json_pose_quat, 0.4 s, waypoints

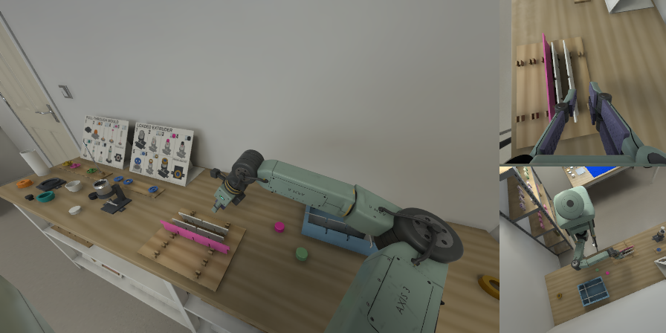R 567 344 933, 4 52 -85, 100 -7 0, 21. Base. Camera 235 42 1369, 75 40 -53, 47 -88 0
{"arm": {"position": [0.567, 0.344, 0.933], "rotation": [0.186, -0.705, -0.654, -0.201], "gripper": 0.021}, "base": [0.000, 0.000, 0.000]}

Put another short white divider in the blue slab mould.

{"arm": {"position": [0.537, 0.400, 0.925], "rotation": [0.203, -0.650, -0.708, -0.188]}}
